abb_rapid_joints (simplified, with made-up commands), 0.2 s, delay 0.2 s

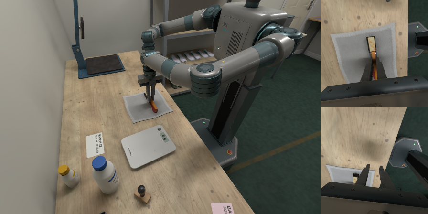R joints 54 54 -58 122 -98 86 -28, 500 -217 57, 0 31 -95, -100 1 0, 36. L joints 84 11 -96 90 -96 83 -11, 587 -36 37, 0 0 -100, -100 1 0, 13. Torso joints 779. Base. Camera 832 652 644, -30 -67 -68, -92 40 2
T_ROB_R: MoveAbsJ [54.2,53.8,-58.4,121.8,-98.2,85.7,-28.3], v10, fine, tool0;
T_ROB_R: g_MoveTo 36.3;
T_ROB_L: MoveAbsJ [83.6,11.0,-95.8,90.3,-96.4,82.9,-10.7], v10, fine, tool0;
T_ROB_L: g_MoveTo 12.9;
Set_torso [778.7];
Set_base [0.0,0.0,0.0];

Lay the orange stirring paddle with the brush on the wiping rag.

T_ROB_L: MoveAbsJ [83.4,10.9,-95.9,90.4,-96.7,82.8,-10.4], v10, fine, tool0;
T_ROB_L: g_MoveTo 27.9;
Set_base [0.0,-0.2,0.0];
